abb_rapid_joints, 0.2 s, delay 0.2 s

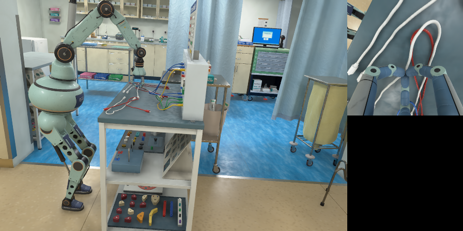R joints -20 29 108 -5 35 14, 432 163 885, 1 0 -100, 98 18 1, 4, tips 0 -9 133, 10 5 132, -9 5 133. Torso joints 274. Base. Camera 658 -1708 1336, 2 94 -33, 100 0 7
MoveAbsJ [-19.9,29.2,108.2,-4.9,34.8,13.5], vmax, fine, tool0;
g_MoveTo 4.1;
Set_thumb [0.0,-9.4,132.5];
Set_index [9.5,4.9,132.4];
Set_middle [-8.7,4.9,132.9];
Set_torso [274.3];
Set_base [0.0,0.0,0.0];

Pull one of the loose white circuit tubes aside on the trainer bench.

MoveAbsJ [-23.5,23.0,108.5,-5.3,37.9,17.1], vmax, fine, tool0;
g_MoveTo 0.0;
Set_thumb [0.0,-3.5,128.5];
Set_index [0.7,0.3,126.0];
Set_middle [-0.6,0.0,126.8];
